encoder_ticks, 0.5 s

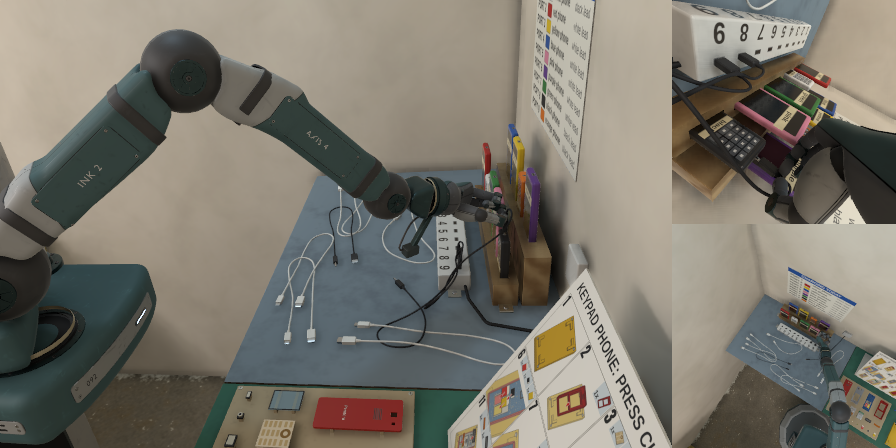R joints -32 48 91 -31 -82, 721 371 158, 94 -12 -31, 10 99 -7, 0, tips 18 34 107, 19 54 108, 7 44 74. Torso joints 624. Base. Camera 601 -485 606, -19 87 -46, 98 16 -11
1687,2592,3079,1691,1111,0,18,34,107,19,54,108,7,44,74,624,0,0,2048

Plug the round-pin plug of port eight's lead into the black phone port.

1686,2601,3076,1685,1112,0,20,53,96,23,36,96,7,44,69,623,0,0,2048
